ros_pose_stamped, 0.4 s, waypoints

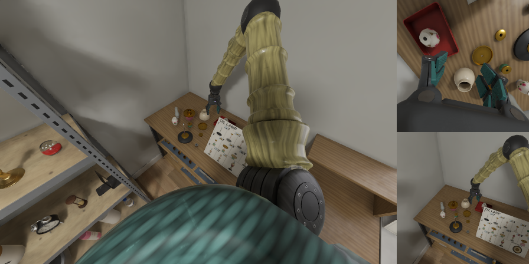R 683 -657 164, 0 0 -100, 49 87 0, 74. Base. Head -39 50. Camera 111 -51 878, 50 -40 -76, -62 -78 0
pose: {position: {x: 0.6829, y: -0.6568, z: 0.1641}, orientation: {x: 0.254, y: 0.967, z: -0.001, w: 0.003}}
gripper: {position: 0.0737}
base: {forward: 0.0000, left: 0.0000, turn_left: 0.000}
head: {pan: -0.673, tilt: 0.868}

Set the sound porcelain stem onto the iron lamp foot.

pose: {position: {x: 0.7805, y: -0.5468, z: 0.1630}, orientation: {x: 0.254, y: 0.967, z: 0.001, w: 0.002}}
head: {pan: -0.672, tilt: 0.867}
